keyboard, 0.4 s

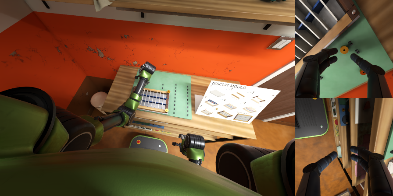R 245 784 51, 7 93 37, 16 -38 91, 31, tips 0 -25 145, 12 23 147, -12 23 146. L -30 724 543, 0 100 0, -54 0 84, 31, tips 0 25 145, 12 -23 146, -12 -23 146. Base. Camera 1614, 0 89 46, 100 0 0

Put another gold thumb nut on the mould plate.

-
